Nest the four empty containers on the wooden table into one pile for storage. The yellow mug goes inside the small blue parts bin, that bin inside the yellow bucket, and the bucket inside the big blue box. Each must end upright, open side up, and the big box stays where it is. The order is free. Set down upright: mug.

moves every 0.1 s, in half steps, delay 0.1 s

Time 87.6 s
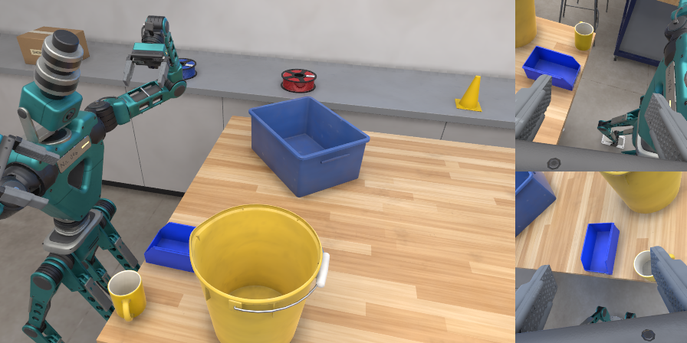C535 R405612401570564530510532406094e324635367 L420611520492554416400500510094e423646603

hold
R500494500 L500496500
R500482500e500482500 L500482500e500482500
R500466500e502468499 L500466500e500464500
R500454500e498454501 L500454500e502454499
R500448500e494444505 L500448500e505450494
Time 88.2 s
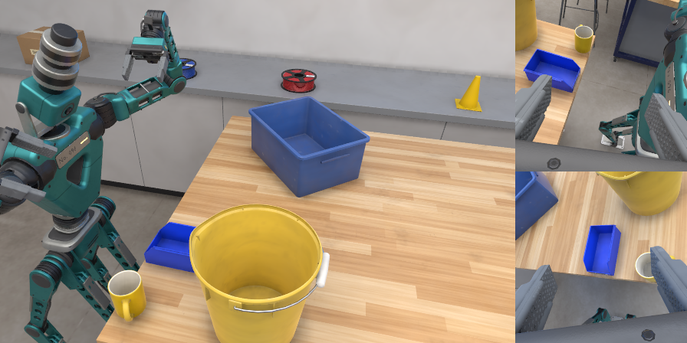C535 R405607401570564530510532406094e324630368 L420606520492554416400500510094e423642602

R500450500e497448502 L500450500e504452495
R500456500e502458499 L500456500e498456501
R500460500e502462499 L500460500e497458502
R500468500e503468498 L500466500e498466504
R500480500e505484494 L500480500e495478506
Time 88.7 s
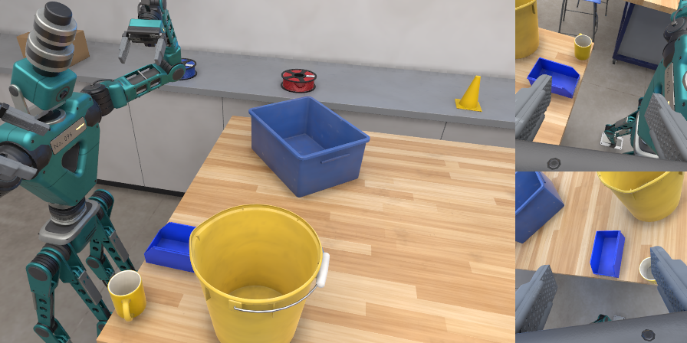C535 R405593401570564530510532406094e323615368 L420592520492554416400500510094e423627602

hold
hold
hold
hold
R501504502498500501493
R504528505495504504500
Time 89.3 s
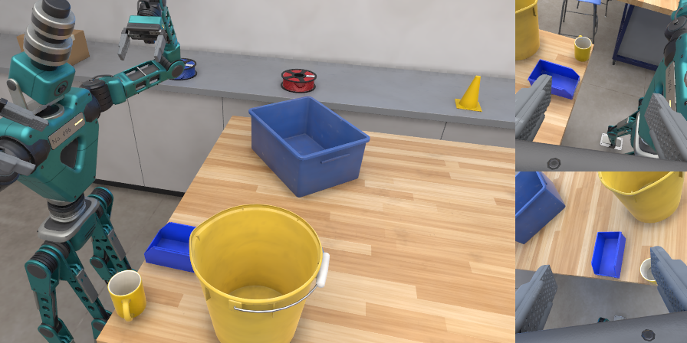C535 R405593401570564530510532406094e324615367 L420592520492554416400500510094e423626603

R509556508493506508486
R516580508491508512500
R522594503490510513491
R527598502490510513500
R528596501493510513491
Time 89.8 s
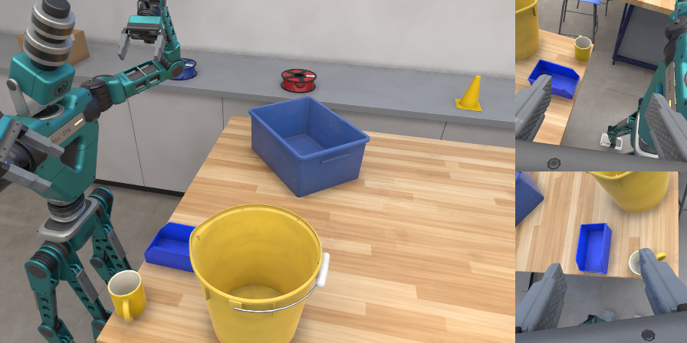C535 R408609402567571521502526404069e329624364 L420592520492554416400500510094e423626603

R529594498493510513500
R530594497491510512492
R532596498491510512500
R530594500493510513492
R527586499493508513500
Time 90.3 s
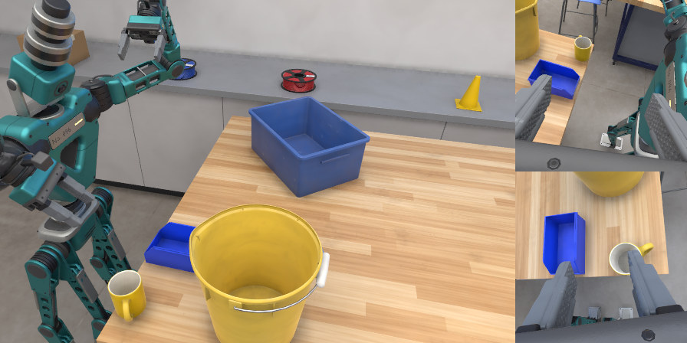C535 R417638402558581508489517402049e341640362 L420592520492554416400500510094e423626603

R526578500494508512500e500488500
R524580505494510512500e526514500
R525586509493512513500e555552503
R525592516492512516500
R519592525493514518500
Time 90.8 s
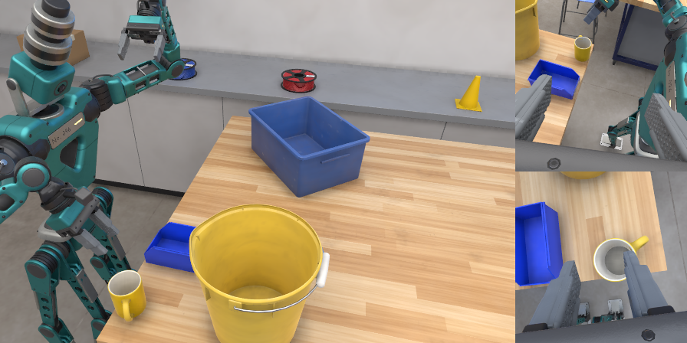C535 R425662404548588497478509403045e350649363 L420592520492554416400500510094e423626603

R511582534493514518500e567554519
R500564540495514516500e561530516
R497540532496510511500e543510510
R497516515
hold
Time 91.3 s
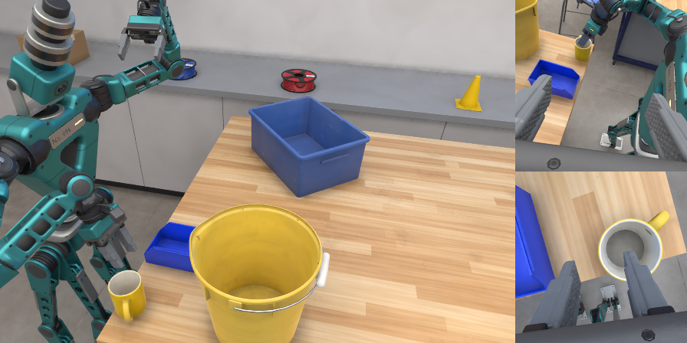C535 R426679412535593488467500406045e363656367 L420592520492554416400500510094e423626603

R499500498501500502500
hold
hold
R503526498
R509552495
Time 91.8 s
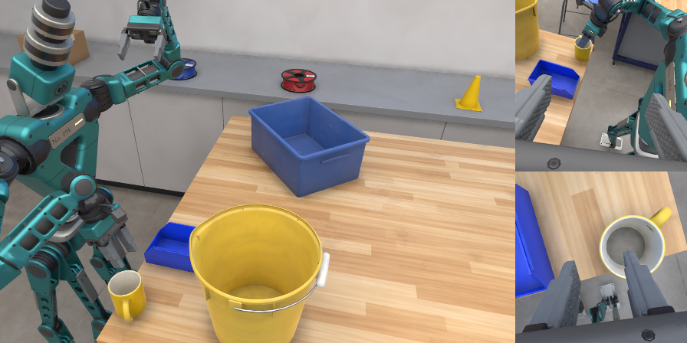C535 R426680412534593488467500406045e362657367 L420592520492554416400500510094e423626603

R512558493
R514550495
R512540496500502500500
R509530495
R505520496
